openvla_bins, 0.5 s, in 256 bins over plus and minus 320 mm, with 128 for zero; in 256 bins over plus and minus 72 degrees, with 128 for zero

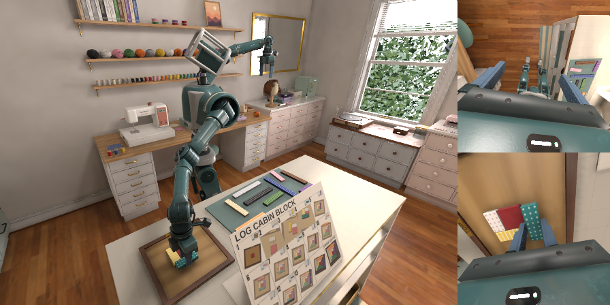R -149 368 730, 0 89 46, 61 36 -70, 29. L 255 -532 1435, 0 89 45, 41 41 -82, 110. Base. Camera 1555, 0 -89 -45

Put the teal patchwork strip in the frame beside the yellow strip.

128 132 131 128 128 128 53 128 128 128 128 128 128 255 128 128 128
